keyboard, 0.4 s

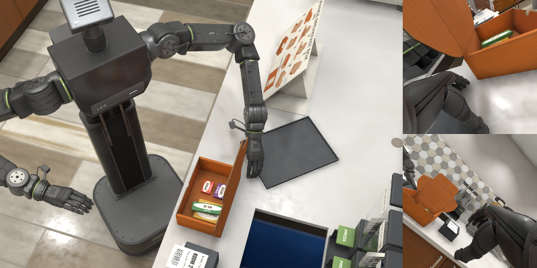R -402 1231 584, 61 76 -20, 73 -65 -23, 62, tips 13 2 105, 18 76 105, 4 77 105, -10 77 102, -23 78 91. L 119 1421 828, -20 98 -6, -18 3 98, 81, tips 12 11 103, 18 -89 104, 3 -89 105, -10 -90 102, -23 -86 86. Base. Camera 2323, -3 83 56, 100 3 0

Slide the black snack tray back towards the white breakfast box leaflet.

R> x1 L> d33 f1 s4 q3 l2
